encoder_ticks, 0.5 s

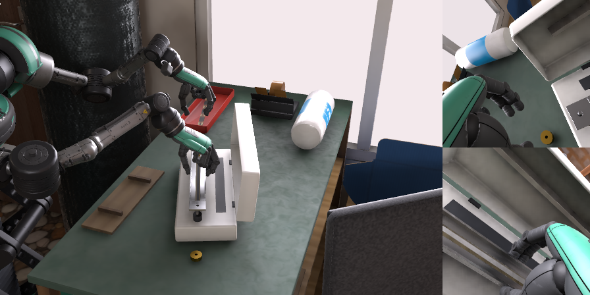R joints 86 9 -77 72 45 -75 52, 626 59 94, 0 -4 -100, 99 17 -1, 34, tips 15 22 124, 24 71 126, 6 71 126, -10 43 56, -22 42 51. L joints 53 39 -22 104 31 -100 39, 582 285 155, 0 -1 -100, -96 -29 1, 41, tips 15 -19 124, 24 -75 126, 6 -75 125, -10 -40 66, -21 -39 60. Torso joints 220. Base. Camera 854 -1092 847, -12 85 -50, 99 14 -1
3032,2149,1175,2867,2562,1193,2643,34,15,22,124,24,71,126,6,71,126,-10,43,56,-22,42,51,2650,2496,1796,3234,2399,916,2492,41,15,-19,124,24,-75,126,6,-75,125,-10,-40,66,-21,-39,60,220,0,0,2048

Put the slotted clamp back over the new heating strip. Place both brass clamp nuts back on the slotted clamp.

3025,2158,1178,2882,2556,1193,2659,19,19,58,110,22,53,121,6,54,119,-10,44,56,-22,42,51,2649,2497,1796,3235,2399,915,2492,42,15,-19,124,24,-75,126,6,-75,125,-10,-41,66,-21,-39,59,220,0,0,2048
